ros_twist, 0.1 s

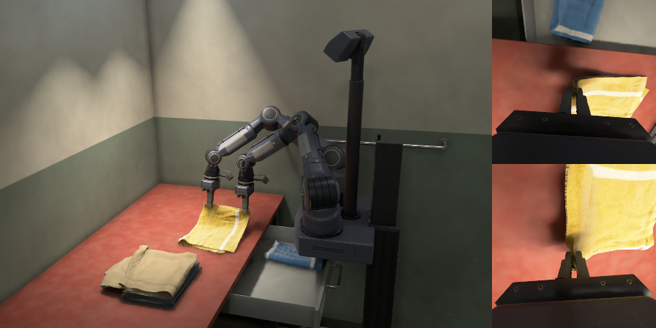R 600 -100 904, 5 17 -98, -1 99 17, 8. L 425 -78 904, 0 12 -99, 0 99 12, 8. Base. Camera -140 1778 1768, 27 -91 -32, -96 -28 -2

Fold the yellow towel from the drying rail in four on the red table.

right_twist: {linear: {x: -0.005, y: 0.039, z: 0.098}, angular: {x: -0.03, y: 0.01, z: -0.01}}
right_gripper: {position: 0.005}
left_twist: {linear: {x: -0.008, y: 0.033, z: 0.101}, angular: {x: -0.16, y: 0.01, z: -0.01}}
left_gripper: {position: 0.007}
cmd_vel: {linear: {x: 0.000, y: 0.000}, angular: {z: 0.00}}
